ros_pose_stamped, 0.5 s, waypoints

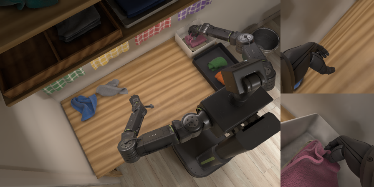R 688 -292 853, 7 0 -100, 100 0 7, 0, tips 11 36 103, 20 48 106, 3 49 106, -11 42 103, -23 41 92. L 430 330 906, 7 -2 -100, -98 17 -7, 42, tips 13 -12 105, 18 -66 105, 3 -67 105, -10 -68 102, -23 -69 92. Base. Camera -59 452 2288, 36 -11 -93, -52 -85 -10
right_pose: {position: {x: 0.6879, y: -0.2918, z: 0.8532}, orientation: {x: 0.707, y: 0.707, z: 0.024, w: 0.023}}
right_gripper: {position: 0.0000}
right_thumb: {thumb_x: 0.0112, thumb_y: 0.0360, thumb_z: 0.1027}
right_index: {index_x: 0.0198, index_y: 0.0482, index_z: 0.1059}
right_middle: {middle_x: 0.0032, middle_y: 0.0488, middle_z: 0.1063}
right_ring: {ring_x: -0.0112, ring_y: 0.0424, ring_z: 0.1033}
right_little: {little_x: -0.0228, little_y: 0.0412, little_z: 0.0917}
left_pose: {position: {x: 0.4298, y: 0.3302, z: 0.9064}, orientation: {x: -0.642, y: 0.766, z: -0.030, w: 0.022}}
left_gripper: {position: 0.0416}
left_thumb: {thumb_x: 0.0126, thumb_y: -0.0124, thumb_z: 0.1046}
left_index: {index_x: 0.0177, index_y: -0.0664, index_z: 0.1054}
left_middle: {middle_x: 0.0035, middle_y: -0.0668, middle_z: 0.1055}
left_ring: {ring_x: -0.0105, ring_y: -0.0676, ring_z: 0.1024}
left_little: {little_x: -0.0228, little_y: -0.0689, little_z: 0.0920}
base: {forward: 0.0000, left: 0.0000, turn_left: 0.000}

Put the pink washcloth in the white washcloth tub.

right_pose: {position: {x: 0.6965, y: -0.2919, z: 0.8518}, orientation: {x: 0.707, y: 0.707, z: -0.014, w: -0.013}}
right_thumb: {thumb_x: 0.0143, thumb_y: 0.0489, thumb_z: 0.0967}
right_index: {index_x: 0.0170, index_y: 0.0372, index_z: 0.1015}
right_middle: {middle_x: 0.0037, middle_y: 0.0418, middle_z: 0.1028}
right_ring: {ring_x: -0.0112, ring_y: 0.0444, ring_z: 0.1023}
right_little: {little_x: -0.0238, little_y: 0.0447, little_z: 0.0917}
left_pose: {position: {x: 0.4301, y: 0.3305, z: 0.9061}, orientation: {x: -0.642, y: 0.766, z: -0.031, w: 0.022}}
left_thumb: {thumb_x: 0.0127, thumb_y: -0.0121, thumb_z: 0.1047}
left_index: {index_x: 0.0178, index_y: -0.0662, index_z: 0.1054}
left_middle: {middle_x: 0.0034, middle_y: -0.0666, middle_z: 0.1054}
left_ring: {ring_x: -0.0105, ring_y: -0.0675, ring_z: 0.1024}
left_little: {little_x: -0.0227, little_y: -0.0689, little_z: 0.0920}
